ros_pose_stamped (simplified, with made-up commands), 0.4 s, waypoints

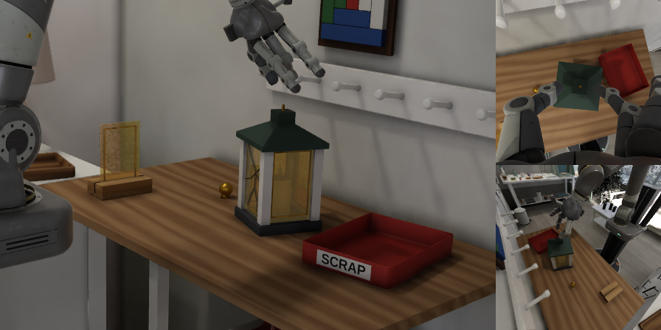R 695 10 319, 45 -16 -88, -28 -96 4, 56, tips 0 -41 176, 30 124 157, 0 38 177, -30 124 157. Camera -472 -1190 561, 65 72 -25, 75 -66 4
pose: {position: {x: 0.6950, y: 0.0101, z: 0.3193}, orientation: {x: 0.960, y: -0.131, z: 0.243, w: 0.053}}
gripper: {position: 0.0561}
thumb: {thumb_x: 0.0000, thumb_y: -0.0410, thumb_z: 0.1756}
index: {index_x: 0.0303, index_y: 0.1241, index_z: 0.1571}
middle: {middle_x: 0.0000, middle_y: 0.0384, middle_z: 0.1774}
ring: {ring_x: -0.0303, ring_y: 0.1244, ring_z: 0.1568}

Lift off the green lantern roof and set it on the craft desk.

pose: {position: {x: 0.6948, y: 0.0020, z: 0.2976}, orientation: {x: 0.953, y: -0.163, z: 0.253, w: 0.046}}
gripper: {position: 0.0564}
thumb: {thumb_x: 0.0000, thumb_y: -0.0406, thumb_z: 0.1756}
index: {index_x: 0.0303, index_y: 0.1242, index_z: 0.1570}
middle: {middle_x: 0.0000, middle_y: 0.0386, middle_z: 0.1773}
ring: {ring_x: -0.0303, ring_y: 0.1245, ring_z: 0.1567}
